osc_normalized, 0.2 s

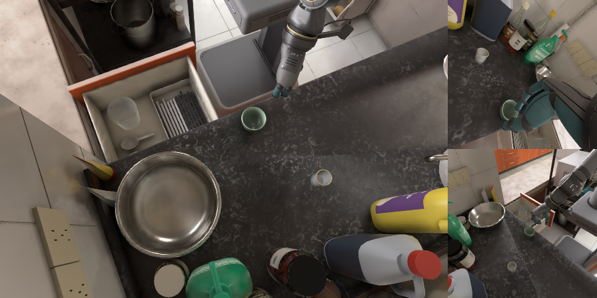R 201 417 360, -5 -6 -100, 73 68 -7, 17, tips 15 5 105, 17 33 96, 4 35 94. Camera 472 628 950, -15 -22 -96, -91 42 5

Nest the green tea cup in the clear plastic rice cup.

[0.092, -0.013, -0.076, -0.003, 0.006, 0.180, 0.57, 0.000, 0.000, 0.000, 0.000, 0.000, 0.000, 0.000, 0.000, 0.000]
